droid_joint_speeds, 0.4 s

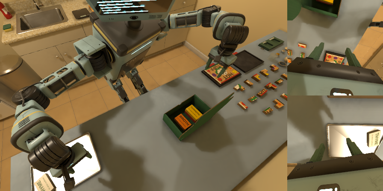R joints 117 90 -77 93 91 -102 5, 395 -600 988, 0 1 -100, -5 -100 -1, 70. L joints 135 29 -89 82 104 -101 -47, 554 160 1072, -1 0 -100, -98 21 1, 70. Torso joints 394. Base. Camera 643 -470 1584, -41 40 -82, 72 69 -2

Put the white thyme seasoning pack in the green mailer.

[-0.09, 0.15, 0.10, -0.59, -0.13, 0.00, -0.88, 0.36, 0.00, 0.00, 0.00, 0.00, 0.00, 0.00, 0.00, 0.37, 0.000, 0.000, 0.000, 0.000]
